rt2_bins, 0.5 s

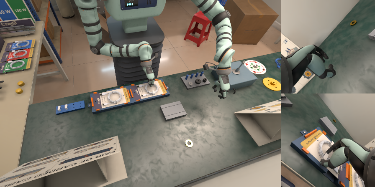R 298 11 39, 0 0 -100, 100 1 0, 15, tips 13 20 104, 13 57 105, 6 38 53. L 516 305 107, 0 0 -100, -100 0 0, 12, tips 14 -22 91, 14 -57 92, 5 -37 62. Base. Camera 832 -221 723, -56 18 -81, 28 96 2

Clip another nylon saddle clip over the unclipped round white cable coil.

0 128 127 138 128 128 128 164 128 122 128 128 135 128 127 127 134 128 128 128 128 128 128 216 128 128 128 128 128 128 128 128 128 128 128 128
